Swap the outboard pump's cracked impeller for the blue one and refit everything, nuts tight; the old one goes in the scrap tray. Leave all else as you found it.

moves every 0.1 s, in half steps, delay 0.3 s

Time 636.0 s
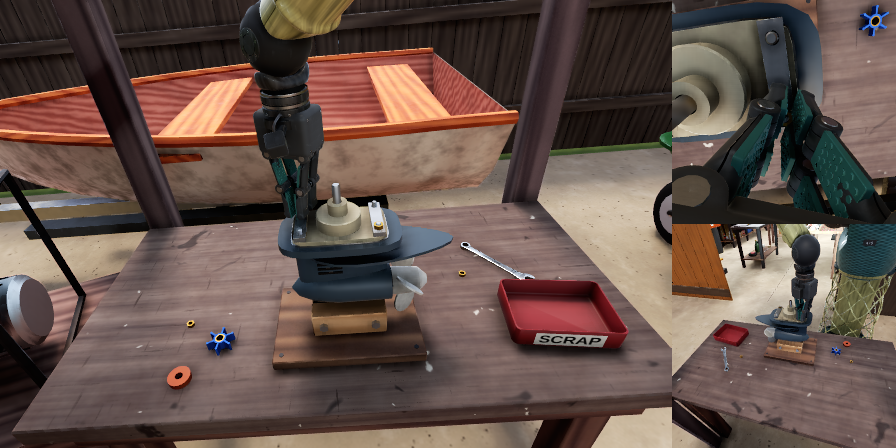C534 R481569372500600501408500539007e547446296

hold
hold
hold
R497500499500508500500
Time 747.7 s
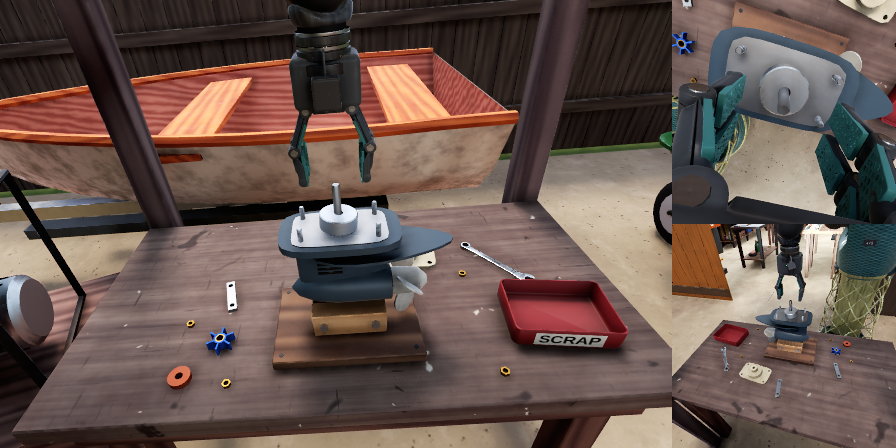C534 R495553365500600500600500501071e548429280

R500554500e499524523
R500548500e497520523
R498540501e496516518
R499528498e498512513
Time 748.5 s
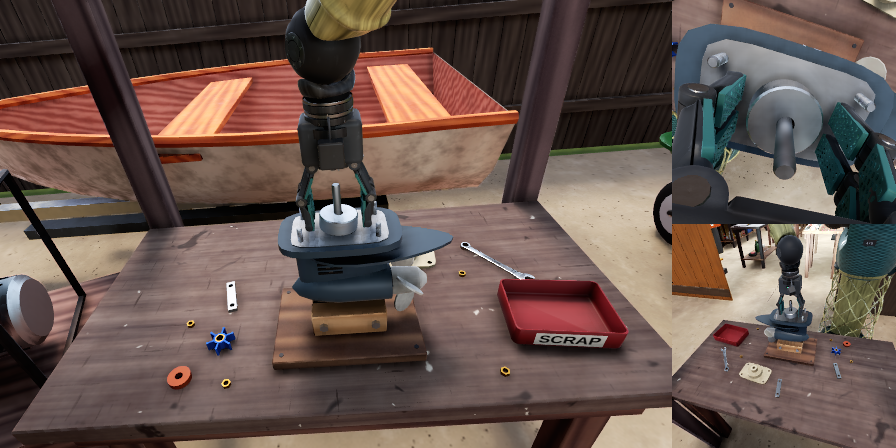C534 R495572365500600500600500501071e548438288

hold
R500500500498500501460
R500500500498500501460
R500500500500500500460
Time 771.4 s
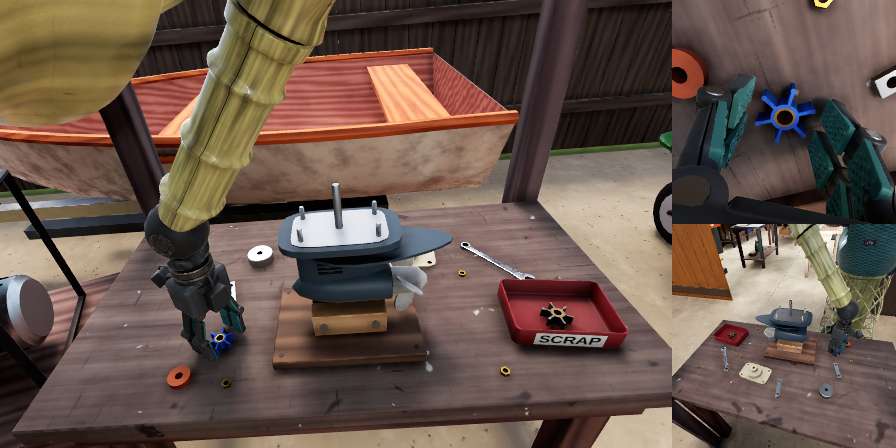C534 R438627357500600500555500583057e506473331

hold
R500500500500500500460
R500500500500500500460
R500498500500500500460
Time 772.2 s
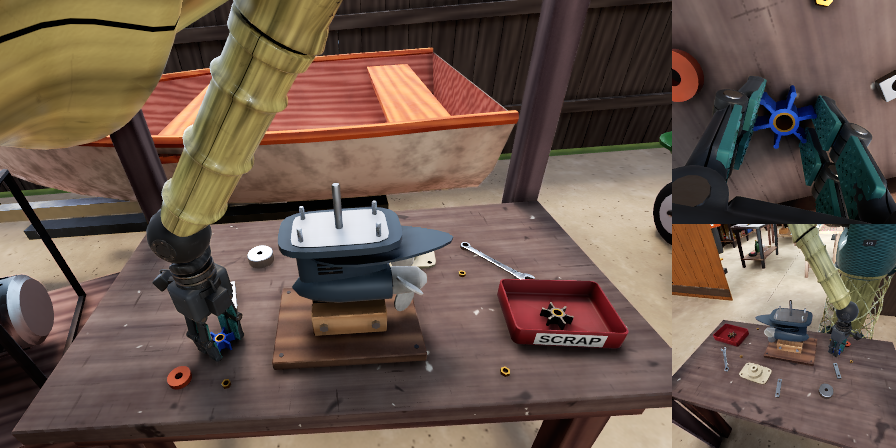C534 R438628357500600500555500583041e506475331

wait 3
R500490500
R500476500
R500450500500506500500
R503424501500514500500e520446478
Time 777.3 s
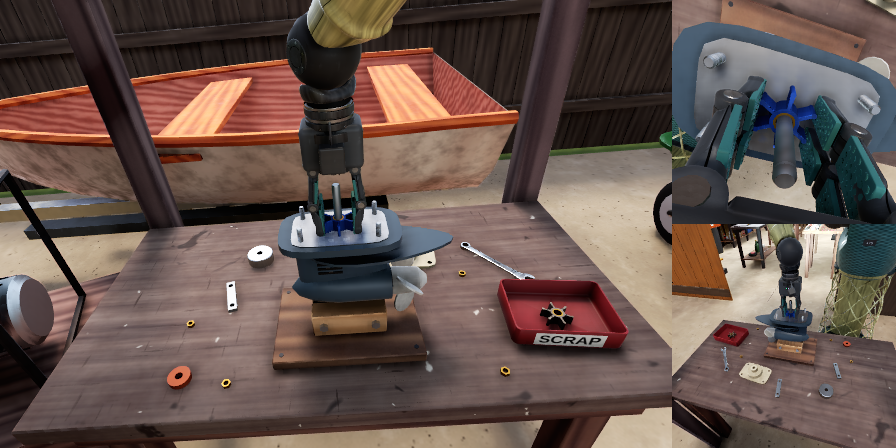C534 R495573364500600500600500501041e549440288

R499502498500500500512
hold
hold
hold
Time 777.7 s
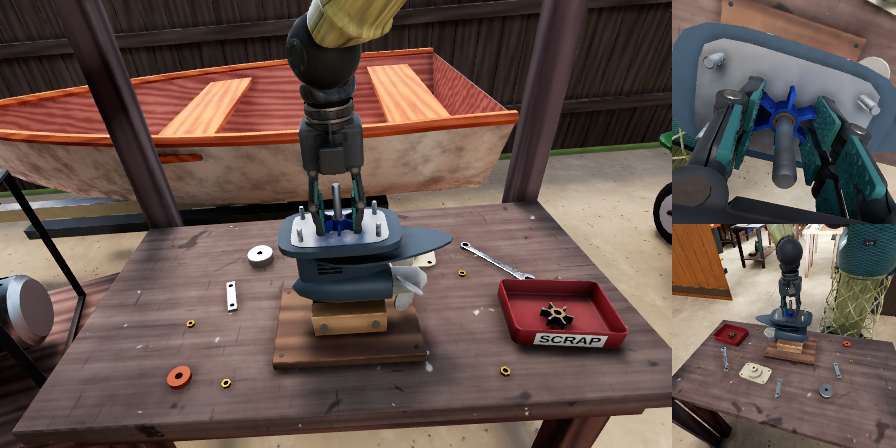C534 R495573364500600500600500501041e549440288

hold
hold
hold
R500486500
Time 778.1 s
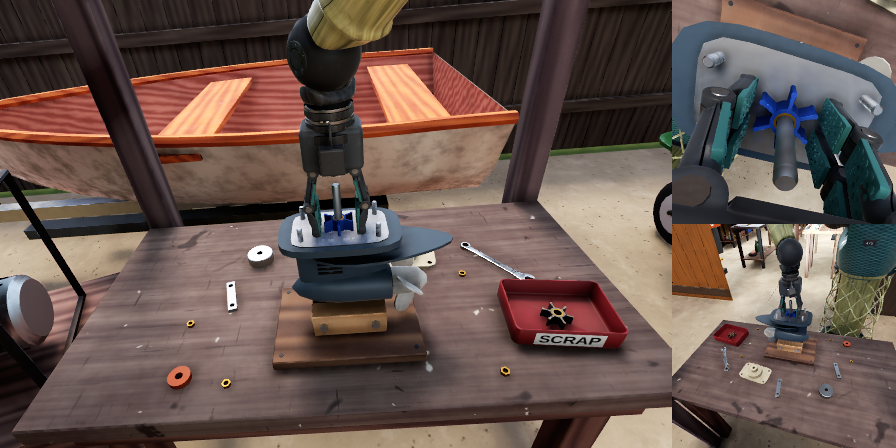C534 R495573364500600500600500501053e549440288

R500474500
R500460500
R498452501500500500526e504482479
R491436509500498500500e502478478
R480430518e491476489
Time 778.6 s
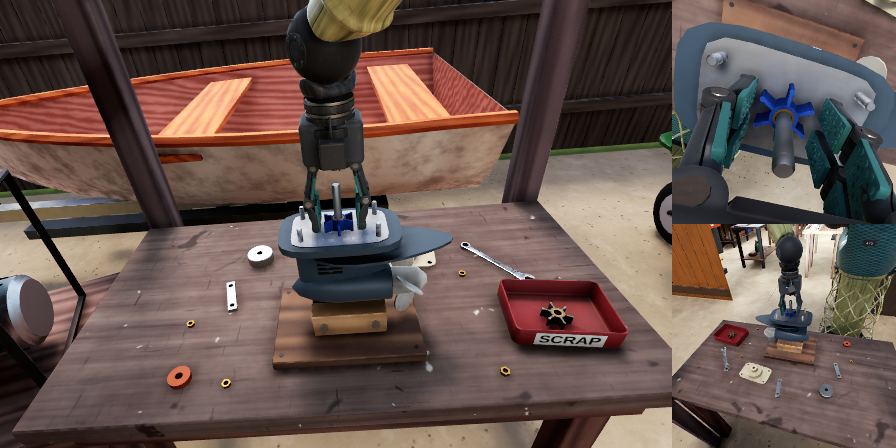C534 R495570364500600500600500501053e550439287

R461438540500496500500e474480515
R443458559500494500500e457492542
R435480573500494500500e447504561
R433496576500494500500e442514569
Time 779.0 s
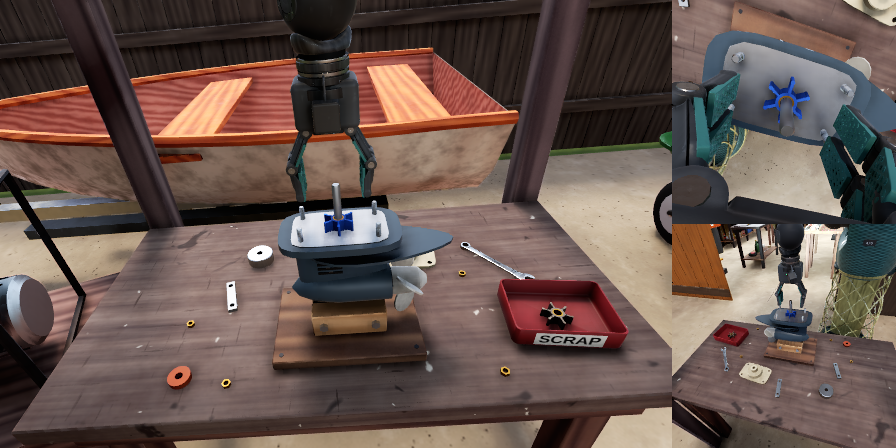C534 R494557366500600500600500502079e549434283

R432510575500492500500e440522572
R430518576500492500500e438530573
R432528572502492499500e440536570
R436540570503492501500
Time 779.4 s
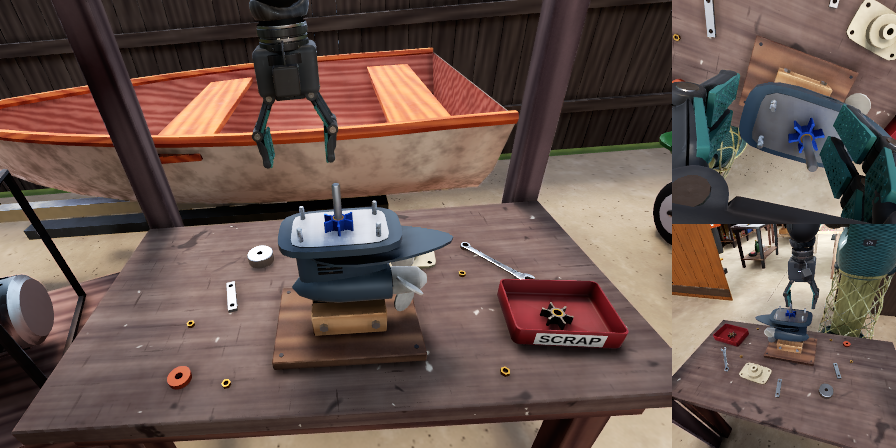C534 R480551381500600500600500506079e538434294

R440552565503492501500
R446562560503492501500
R451572552500492500500e451562557
R457580547500492500500e457570554
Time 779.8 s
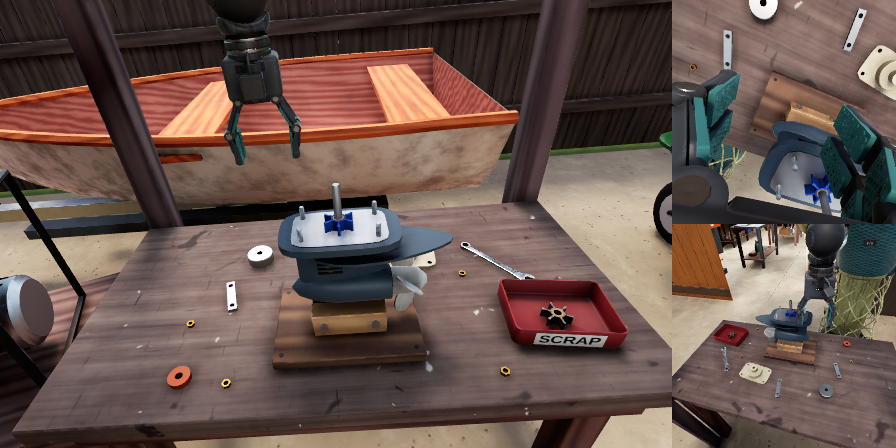C534 R465557396500600499599500513079e525442310

R465588540503492501500e462568546
R471594534503492501500e463568541
R478598526503494501500e468570536
R482600521502494499500e472574532
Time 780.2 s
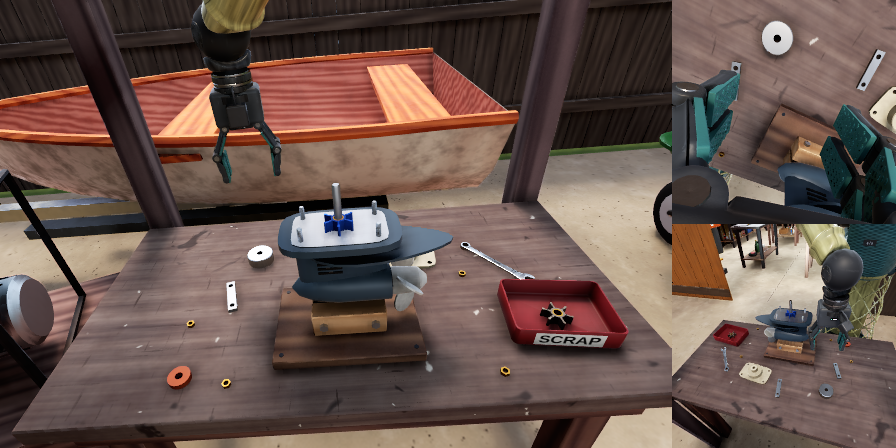C534 R454572408500600499598500519079e513455323

R488602516502492499500e475570525
R491602512503494501500e479572523
R494598506503494501500e485570518
R497592502e484566516
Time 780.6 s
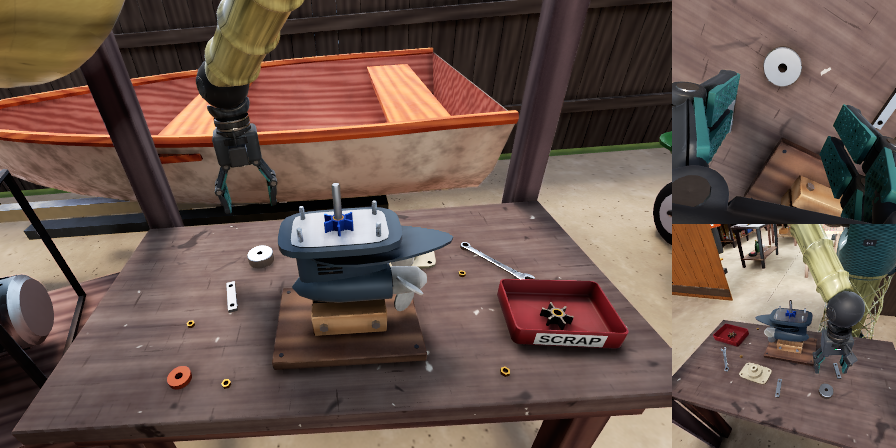C534 R448593414500600499597500524079e505471331

R501572502502496499500e485548510
R501546502e490534508
R501522497
R502506499
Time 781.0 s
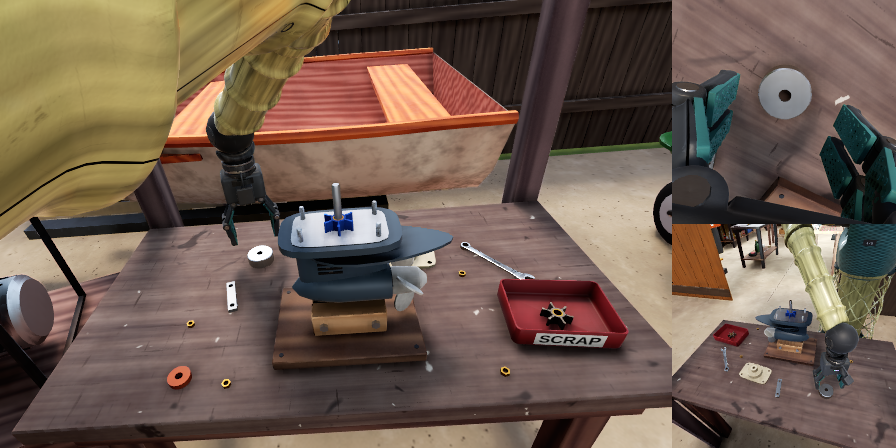C534 R447614416500600499596500528079e500486335

hold
hold
hold
hold
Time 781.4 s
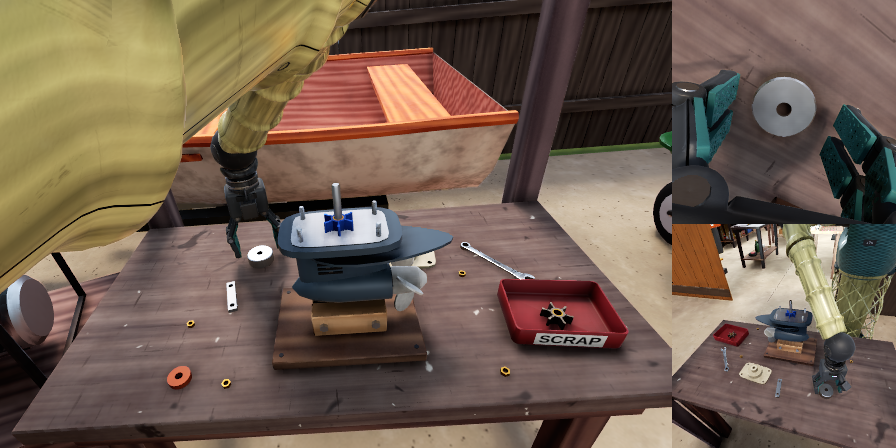C534 R447621416500600500596500529079e499491336

R499502498500500500492
R499508498
R499518498
R500528500
R500530500
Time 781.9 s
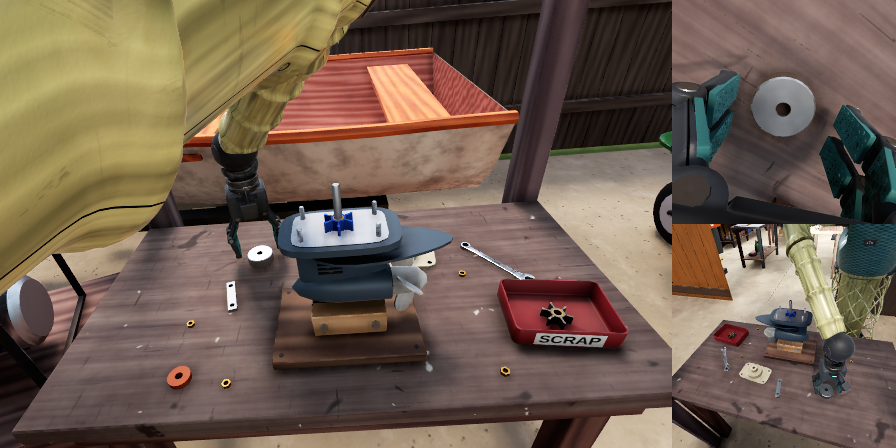C534 R447621416500600500596500529074e499491336

R500526500
R499516498
hold
hold
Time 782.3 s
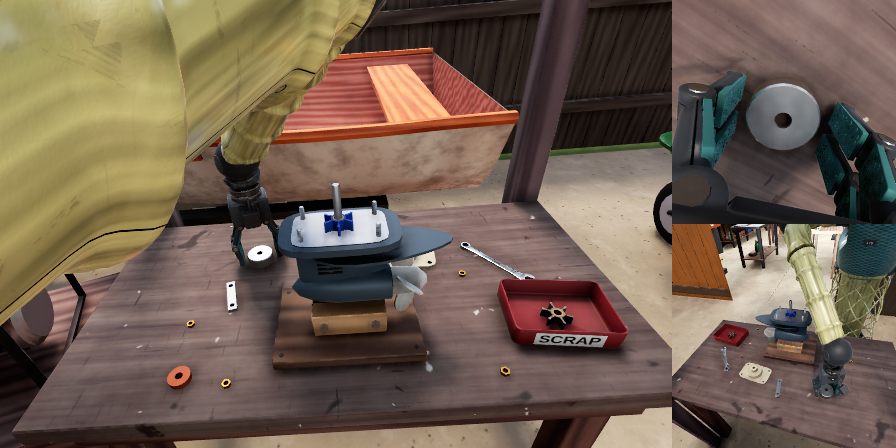C534 R447627416500600500596500529071e498495337

R500498500500500500460
R500498500500500500460
R500500500500500500460
R500500500500500500460
R500500500500500500490
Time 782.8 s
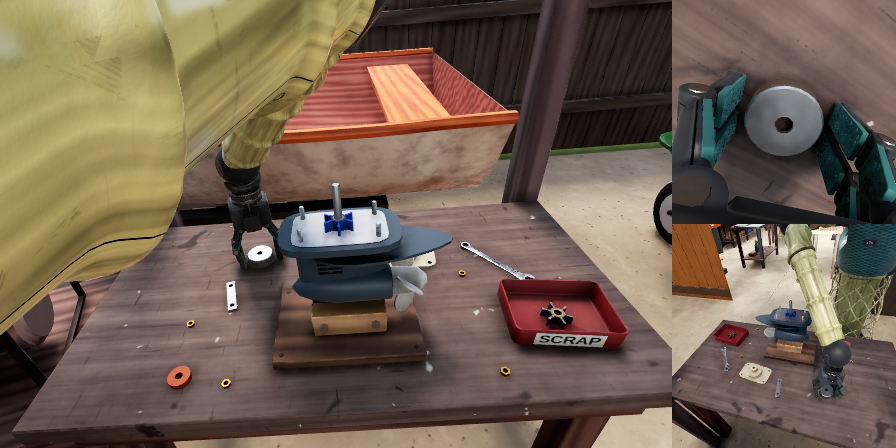C534 R447628416500600500596500529071e497496337

R500500500500500500490
R500500500502500499490
hold
R499500498500500500500
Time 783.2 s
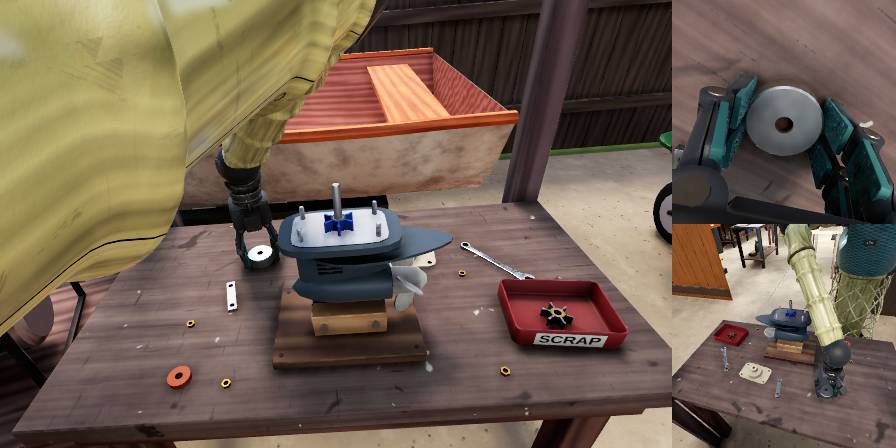C534 R447628416500600500596500529055e497496337

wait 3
R498500501
hold
hold
R500500500
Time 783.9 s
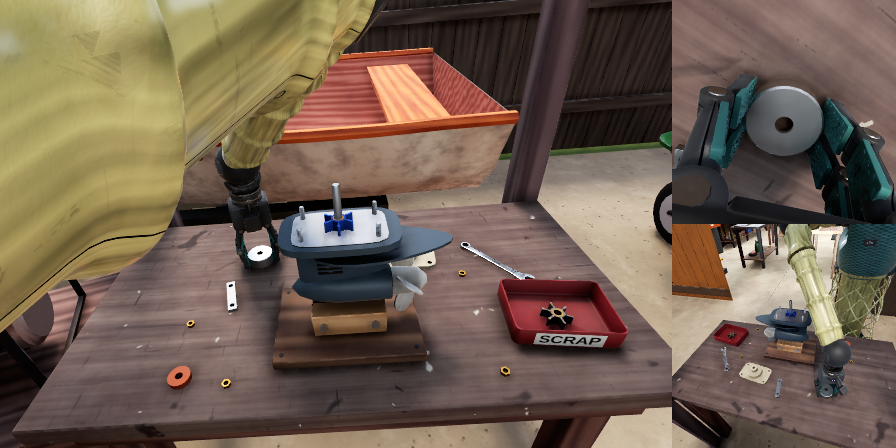C534 R447628416500600500596500529055e497496337

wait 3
R501502502
hold
hold
R500492500
R500478500
R502450499500502500500e515468494
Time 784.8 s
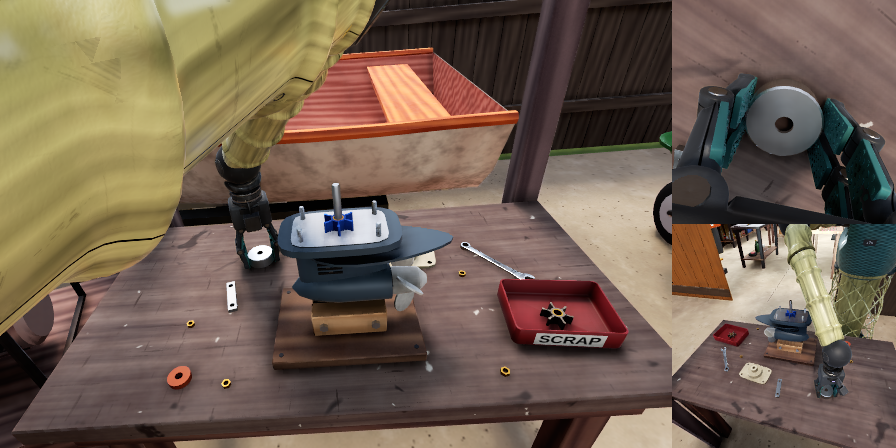C534 R447628416500600500596500529055e497496337

R503424496500504500500e520450491
R504404495500504500500e520430487
R506396490500506500500e519422485
R510394485497508499500e524420477
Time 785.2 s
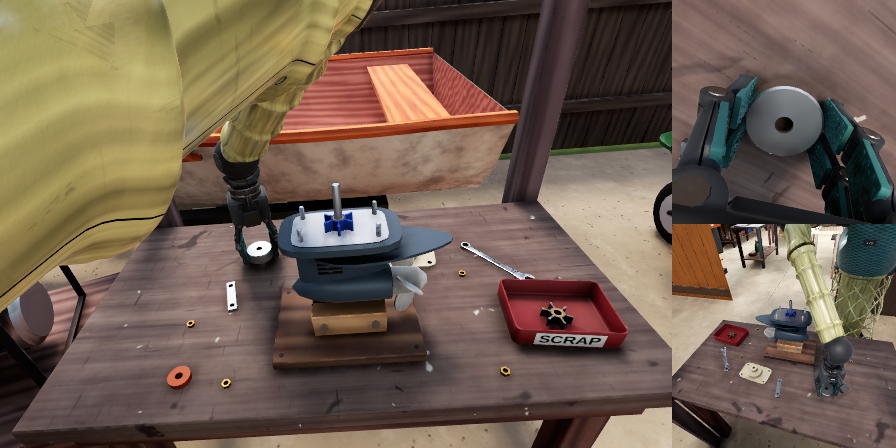C534 R447623416500600500596500529055e498492336

R515394482497508499500e528422473
R521398477498508501500e536424466
R527400471498508501500e539426462
R532402466498508501500e541428459
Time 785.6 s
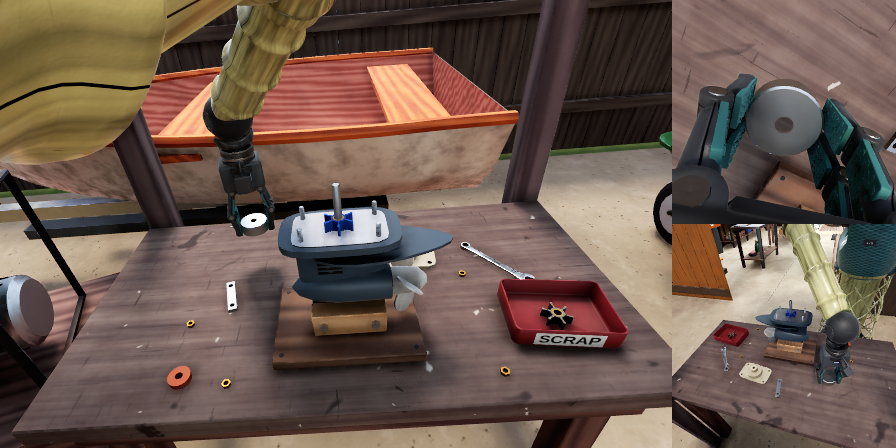C534 R449602414500600501597499524055e504475332

R537408459499508498500e543428453
R544416451499508498500
R551424444498508501500
R558432440498510501500
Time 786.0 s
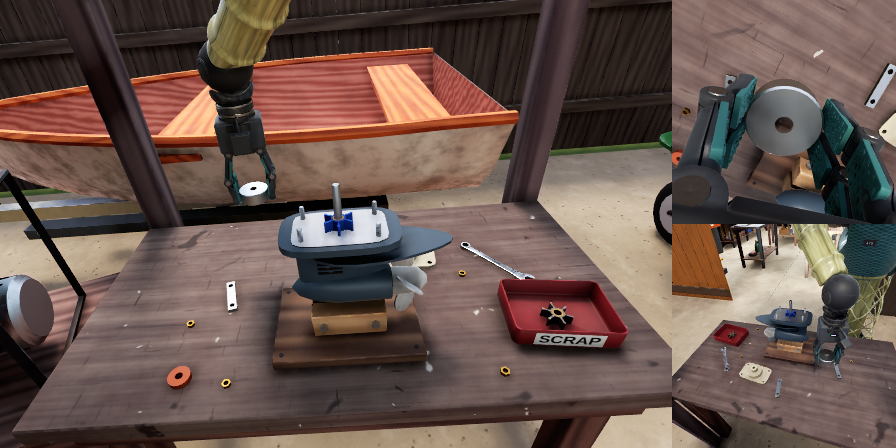C534 R454580408500600501598500518055e512459324

R562442434497510499500e560450435
R564452430497508499500e564458430
R567460426497508499500e564462426
R570468424497508499500e561466425
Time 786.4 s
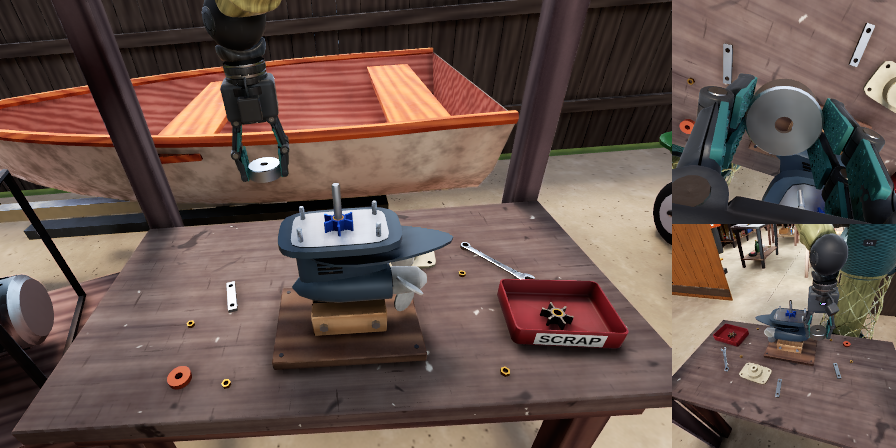C534 R465563397500600501599500512055e523443312

R572476423500508500500e560472423
R570484424500506500500e560480423
R566490429497504499500e552488430
R551496444497504499500e539492446
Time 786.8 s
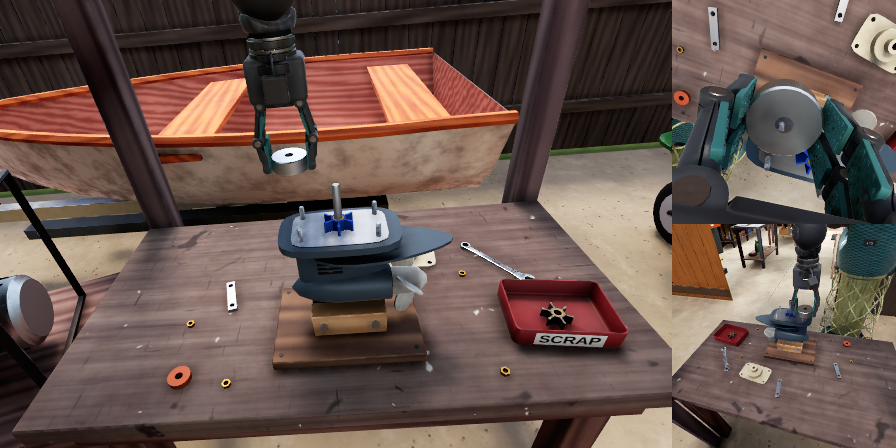C534 R479554381500600501600500506055e537435296

R534500463e526496465
R515500482e514498483
hold
R500500500
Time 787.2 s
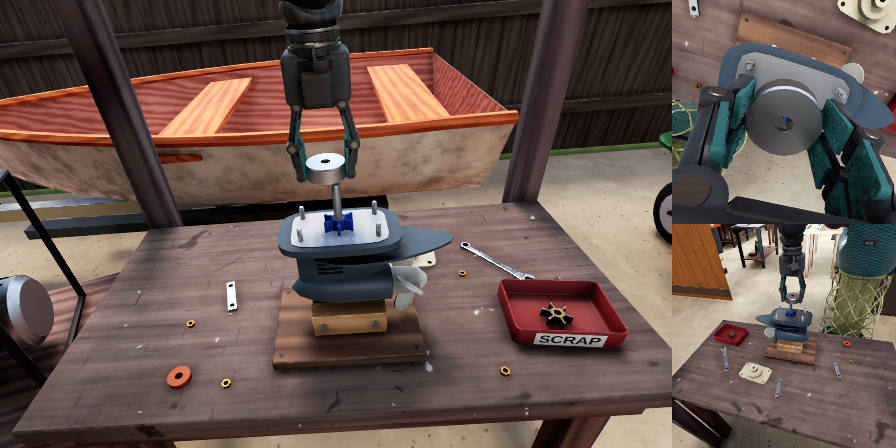C534 R493552367500600501600500502055e549431281

hold
R500502500
R500514500
R498530501
